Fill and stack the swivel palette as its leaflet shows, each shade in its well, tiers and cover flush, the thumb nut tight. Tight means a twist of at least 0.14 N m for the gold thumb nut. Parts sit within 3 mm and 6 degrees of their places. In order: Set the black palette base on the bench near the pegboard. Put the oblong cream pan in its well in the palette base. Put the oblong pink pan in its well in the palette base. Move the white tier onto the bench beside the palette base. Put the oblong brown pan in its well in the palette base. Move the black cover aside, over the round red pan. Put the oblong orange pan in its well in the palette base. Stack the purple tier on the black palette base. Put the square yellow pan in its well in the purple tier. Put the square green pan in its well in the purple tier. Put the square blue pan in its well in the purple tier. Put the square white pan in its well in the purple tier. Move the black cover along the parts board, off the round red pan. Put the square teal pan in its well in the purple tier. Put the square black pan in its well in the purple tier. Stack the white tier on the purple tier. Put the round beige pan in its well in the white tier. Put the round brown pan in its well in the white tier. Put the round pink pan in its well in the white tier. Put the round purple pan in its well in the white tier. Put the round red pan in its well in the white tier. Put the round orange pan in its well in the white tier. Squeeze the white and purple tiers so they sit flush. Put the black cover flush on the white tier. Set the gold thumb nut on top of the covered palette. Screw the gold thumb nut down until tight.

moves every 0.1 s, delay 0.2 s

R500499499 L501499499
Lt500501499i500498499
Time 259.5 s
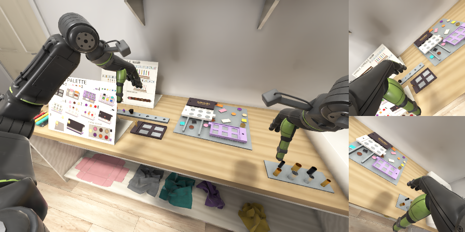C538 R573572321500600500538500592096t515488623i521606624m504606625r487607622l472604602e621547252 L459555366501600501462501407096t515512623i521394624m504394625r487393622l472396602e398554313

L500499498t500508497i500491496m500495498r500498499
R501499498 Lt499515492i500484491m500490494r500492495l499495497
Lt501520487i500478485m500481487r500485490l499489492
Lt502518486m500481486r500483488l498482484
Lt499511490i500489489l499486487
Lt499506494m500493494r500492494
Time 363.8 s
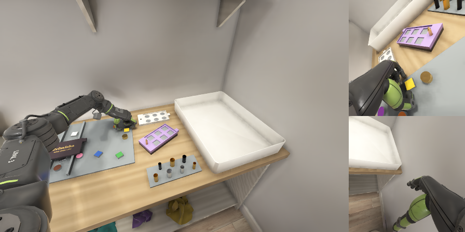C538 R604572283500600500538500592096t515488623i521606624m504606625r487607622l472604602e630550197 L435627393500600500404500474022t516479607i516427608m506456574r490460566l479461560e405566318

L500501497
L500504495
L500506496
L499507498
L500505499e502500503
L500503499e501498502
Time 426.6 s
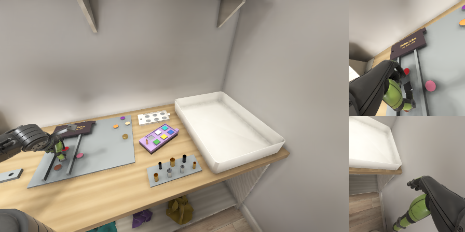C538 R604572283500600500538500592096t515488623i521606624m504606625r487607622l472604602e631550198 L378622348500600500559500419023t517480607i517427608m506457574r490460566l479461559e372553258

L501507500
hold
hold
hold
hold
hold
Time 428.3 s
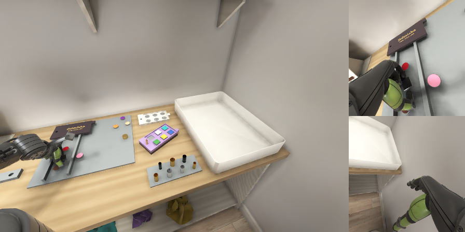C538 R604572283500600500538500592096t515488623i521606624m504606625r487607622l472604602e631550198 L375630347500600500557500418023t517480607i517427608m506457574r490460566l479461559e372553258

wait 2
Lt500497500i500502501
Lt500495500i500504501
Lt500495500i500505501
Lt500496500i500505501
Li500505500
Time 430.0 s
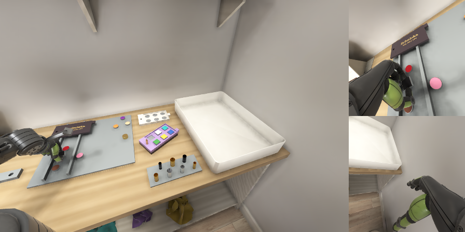C538 R604572283500600500538500592096t515488623i521606624m504606625r487607622l472604602e631550198 L377622348500600500557500418013t518473606i518434608m506457569r491460561l479461556e372553256

L563492521499496500500t500496498m500500497r500499497l500499498
L565497521499495500500
L566499521500495500500m500499498r500499498l500499498
L565500520500495500500
L565499520500495500500
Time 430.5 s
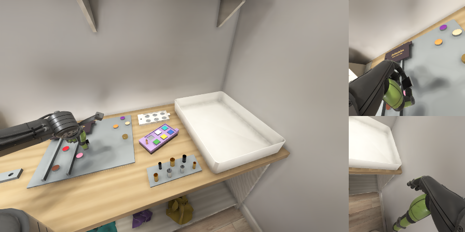C538 R604572283500600500538500592096t515488623i521606624m504606625r487607622l472604602e631550198 L405614356500600500563500422013t517473607i518434608m506457565r490459558l479460553e374552274

L565499520500495500500m500499499r500499499l500499499e536498563
L565499520500495500500e542497560
L565499520500496500500e548498555
L565500519499496500500r499498499e553499550
L565499519500496499500
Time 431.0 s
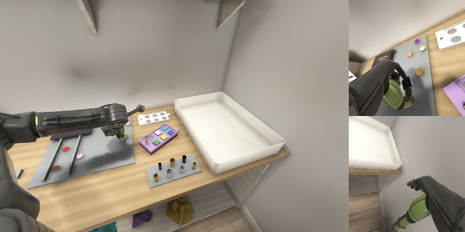C538 R604572283500600500538500592096t515488623i521606624m504606625r487607622l472604602e630550197 L440615367500600500570500428013t518473607i518434608m506455563r490458556l478458551e391553307

L556508516500497500500
L543519512500499500500
L525523507
L509521502
L500513499
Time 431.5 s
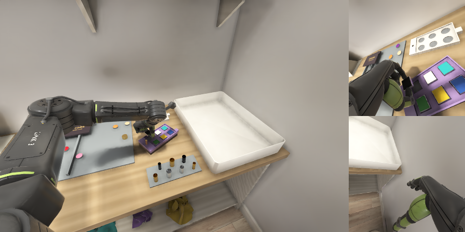C538 R603572283500600500538500592096t515488623i521606624m504606625r487607622l472604602e630550197 L468620376500600499573499432013t518473607i518434608m506455563r490457555l478458551e417555327

hold
L499500499
hold
hold
hold
hold
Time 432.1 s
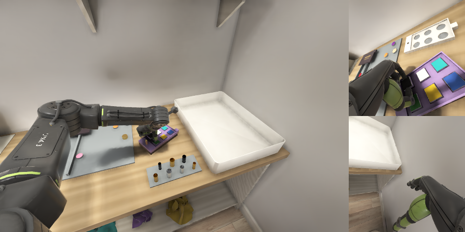C538 R603572283500600500538500592096t515488623i521606624m504606625r487607622l472604602e630550197 L469625376500600499573499432013t518473607i518434608m506455563r490457555l478458551e421558328

L498498499
hold
L499499499
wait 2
L498500499501498500500
L497500498
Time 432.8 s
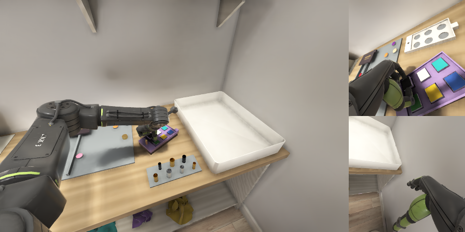C538 R603572283500600500538500592096t515488623i521606624m504606625r487607622l472604602e630550197 L469625376500600499573499432013t518473607i518434608m506455563r490457555l478458551e420558328

L497499498501498500500
L498499499
L499499499500500500500
hold
L500499500
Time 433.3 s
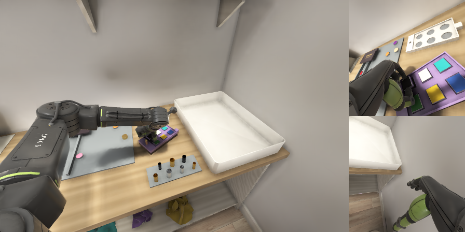C538 R603572283500600500538500592096t515488623i521606624m504606625r487607622l472604602e630550197 L468625376500600501575500434013t518473607i518434608m506455563r490457555l478458551e420558328

hold
L501499500499501500500
hold
hold
hold
Lt500498499i500503499
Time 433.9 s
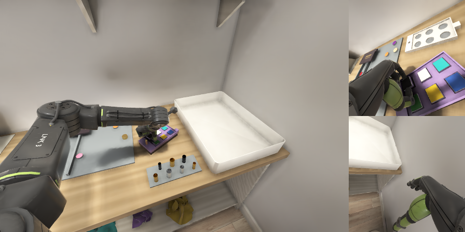C538 R603572283500600500538500592096t515488623i521606624m504606625r487607622l472604602e630550197 L469625376500600499574500433013t518473607i518434608m506455563r490457555l478458551e420558328

Lt501500500i500501500
Lt500502500i500498500
Lt499505500i500496500
Lt498507499i499493499m500501503r500501502l500501501
Lt499505500m500501507r501504504l501503503
Lt499502500m500502508r500501505l500501504
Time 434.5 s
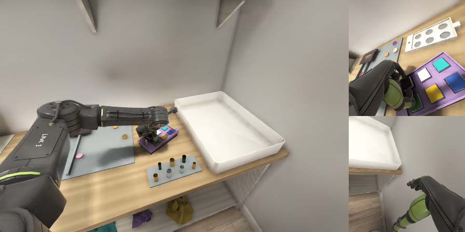C538 R603572283500600500538500592096t515488623i521606624m504606625r487607622l472604602e630550197 L469625376500600499574500433018t517476607i517431608m506455563r490457556l478458551e420558328

Li500499500m500501507r500501503l501501503
Lt500499500m500500504r500500506l500499504
Lm500500503l501501504
Lr500501505l501501504
Lm500500501r500500502
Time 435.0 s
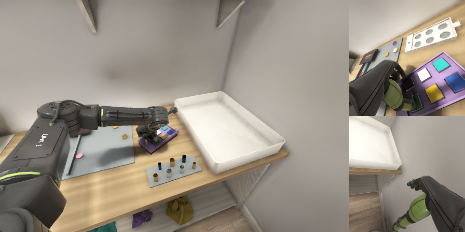C538 R603572283500600500538500592096t515488623i521606624m504606625r487607622l472604602e630550197 L469625376500600499574500433023t516480607i517427607m506457572r490459561l478460555e420558328

hold
L499496499
L499490499
L499485499e498490500
L499485499
L499489499
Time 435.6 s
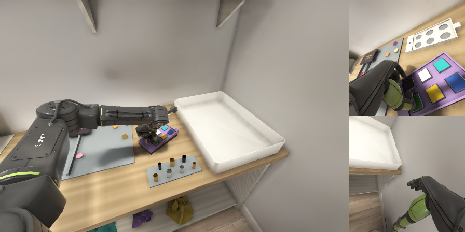C538 R603572283500600500538500592096t515488623i521606624m504606625r487607622l472604602e630550197 L469624376500600500574500433022t516479606i517427608m506457574r490460566l479461559e420557328

L499494500
hold
L500499499
hold
Lt500501501i500498501m500500501
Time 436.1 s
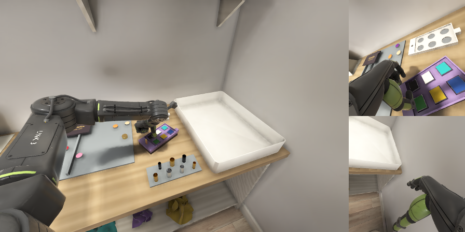C538 R604571283500600500538500592096t515488623i521606624m504606625r487607622l472604602e630550198 L468619376500600499574500433022t516479606i517427608m506457574r490460566l479461559e419554328

Lt501510510i499488505m499496513r500500506l500500502
Lt501527514i501464507m498473535r498493527l500500515
Lt500544507i503453501m497435538r496457548l497480540
Lt498546492i505458494m499421521r495425538l492438539
Lt497533486m500441502r501422514l489416510
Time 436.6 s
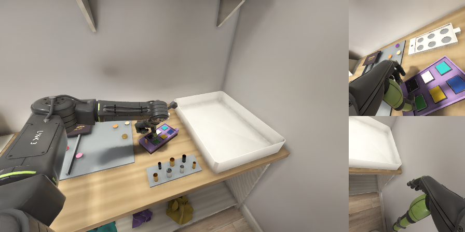C538 R603571283500600500538500592096t515488623i521606624m504606625r487607622l472604602e630550198 L469619376500600499574500433041t517489616i516413614m505452589r489460574l479462563e419554328

Li502490495r499451494l494436489
Lt499507494i501497498m500489495l498469480
Lt500502498r499490494l500491490
L499495501t501492507i500512510m500510509r499508508l502509508
L499488503t500488509i500512510m500512510r499509508l503511511
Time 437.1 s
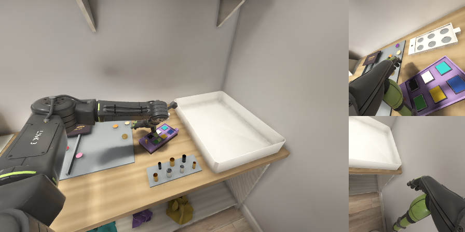C538 R603571283500600500538500592096t515488623i521606624m504606625r487607622l472604602e630550198 L469619376500600499574500433096t514536607i521370607m504374610r488376609l469380589e419554328

L499484514500503500500t500489508i500513510m500513509r500511509l502512510
L499487531501508500500t500490506i500510507m500506504r500505504l500505504
L498492546501513500500i500506504m500505504r500505503
L498497555500519500500i500506503m500504503r500505503l500501501
L498499561500523500500t500497502m500504503e514499505
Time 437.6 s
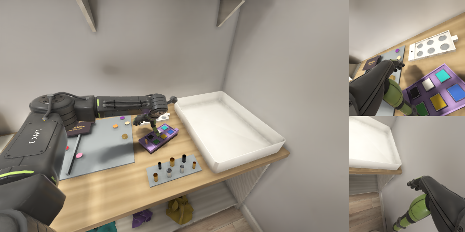C538 R604571283500600500538500592096t515488623i521606624m504606625r487607622l472604602e630550198 L468614383500600500570500429096t515525616i521384619m504384619r487384616l472390598e420552328

L498499562501524500500t500496502i500502501m500501500e520501507
L498502557502521500500t500501499i500503502m500503501e524505507
L498511548502516500500t500504497i500500501m500501500
L499515533502510500500t500499500
L499517515t500494503i500502500m500501500
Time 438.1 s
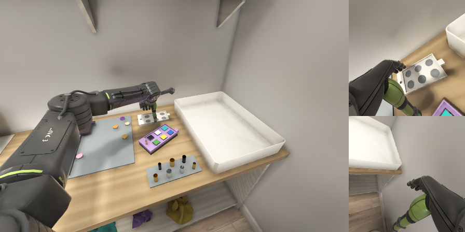C538 R603572283500600500538500592096t515488623i521606624m504606625r487607622l472604602e630550197 L467615413499600499539499408096t515518620i521390622m504388623r487389619l472391599e430554331

L500513503t500497502i500500499m500499500
L500506499
Lt500501500m500499500
Li500499500
hold
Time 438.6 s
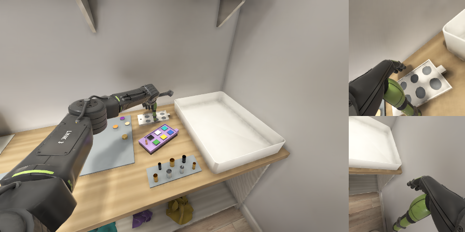C538 R603572283500600500538500592096t515488623i521606624m504606625r487607622l472604602e630550197 L467622422499600500531500405096t515517620i521391622m504389623r487389619l472391599e437559333

L499502499
L499506499
L499509499500500499500
L499511499
L499511499
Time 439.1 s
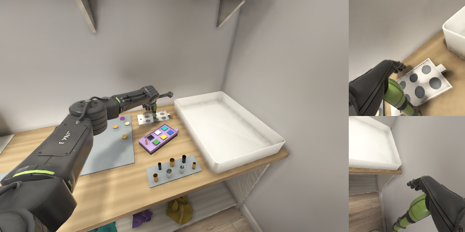C538 R603572283500600500538500592096t515488623i521606624m504606625r487607622l472604602e630550197 L467624422499600501531501405096t515517621i521390622m504389623r487389619l472391599e437560333

L500508499
L500504499
L499502499
hold
hold
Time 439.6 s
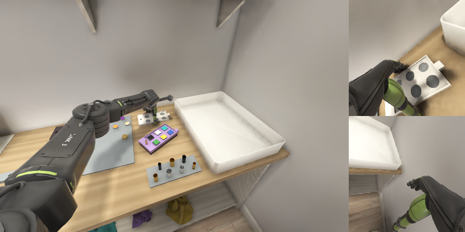C538 R603572283500600500538500592096t515488623i521606624m504606625r487607622l472604602e630550197 L467628422500600500531500405096t515517621i521390622m504389623r487389619l472391599e438563333

Lt500495502i500507503m500507502r500506502l500508505
Lt500488504i500513504m500513503r500513502l500512507
Li500512503m500512502
Lt500491502i500509501m500511501r500512501l501508504
Lt500505498i500501500m500501500r500505500l500502501
Lt500492501i500508502m500503501r500503501
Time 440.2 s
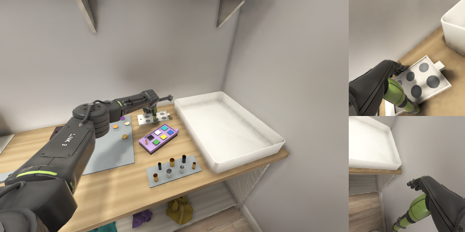C538 R603572283500600500538500592096t515488623i521606624m504606625r487607622l472604602e630550197 L467628423500600501531501405095t515509624i521400625m504397625r487400621l472403606e438563333

Lt500475503i500514502m500505501r500503501
Lt501464502i500520502m500510501r500506501
L499499499t501467502m500511501r500506501
L500492499t501461503i499527499m500516500l501506502
L500482499499499500500r501507501
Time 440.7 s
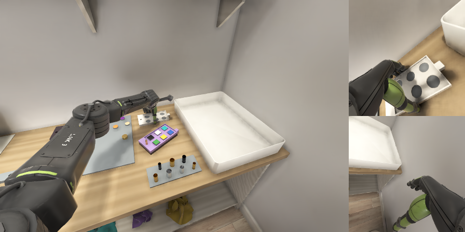C538 R603572283500600500538500592096t515488623i521606624m504606625r487607622l472604602e630550197 L467628423500600501531501405091t516507624i521402625m504401625r487402622l472404607e438563333

L499467499500497500500m500513500
L500457497500495500500i500524500m500510500r501504500
L501455488500491500500e491475499
L501460478499488500500e487476498
L501473466499486500500e482482495
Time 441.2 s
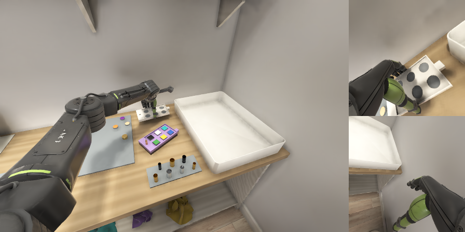C538 R603572283500600500538500592096t515488623i521606624m504606625r487607622l472604602e630550197 L467614421500600500536500407091t516510624i521404625m504404625r487403622l473410609e436557333

Re500501501 L502486457500486500500e479489494
L502495452499486500500e480495494
L503496452499486500500e485496495
L503500451499486500500t499459502r500505500e487498495
L504501451499487500500e490498496
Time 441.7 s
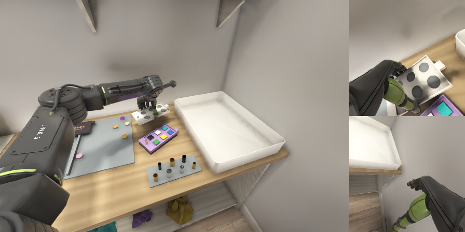C538 R603572283500600500538500592096t515488623i521606624m504606625r487607622l472604602e630550197 L468604401500600500559500419091t516510624i521404625m504403625r488403622l473410609e426549330

L503506455499490500500
L502512461499493500500
L501517475
L500517490
L500511498
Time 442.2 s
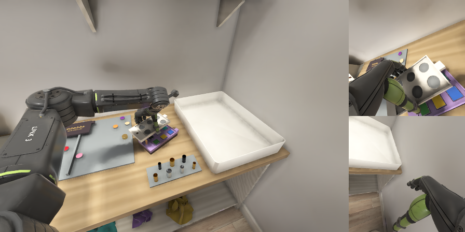C538 R603572283500600500538500592096t515488623i521606624m504606625r487607622l472604602e630550197 L470608379500600500572500431091t515510624i521404625m504403625r487403622l473410609e420549328

hold
hold
hold
L504498500
L510498501499501500500
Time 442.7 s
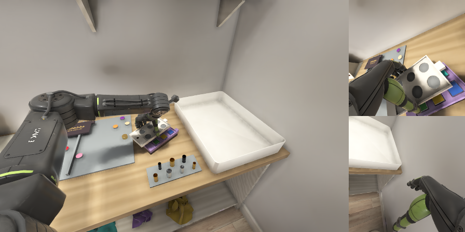C538 R603572283500600500538500592096t515488623i521606624m504606625r487607622l472604602e630550197 L470612378500600500573500431091t515510624i521404625m504403625r487403622l473410609e420551328

L516499502498501501500
L519499502498501501500
L516503501499501500500
L509506501t500460503i499525500r500506501
L503507500
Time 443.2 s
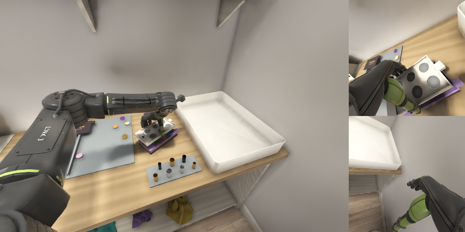C538 R603572283500600500538500592096t515488623i521606624m504606625r487607622l472604602e630550197 L477612379499600497571498430091t515510624i521404625m504403625r487403622l473410609e426551330

L500506499
L499503499
hold
hold
hold
